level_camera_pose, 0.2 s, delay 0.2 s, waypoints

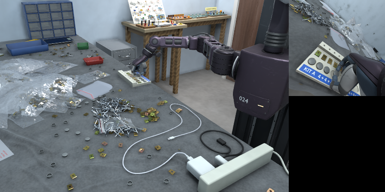R -28 492 1217, 0 100 -1, -95 0 -32, 6, tips 15 25 91, 15 50 91, 6 37 58, -8 35 51, -18 34 47. Base. Camera 512, 0 45 89, 100 -1 0
R493623554500600499405500468006t500500500i500500500m500500500r500500500l500500500 B500500500

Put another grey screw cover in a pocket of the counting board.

R493623554500600500406500467003t500502499i501498499l501500498
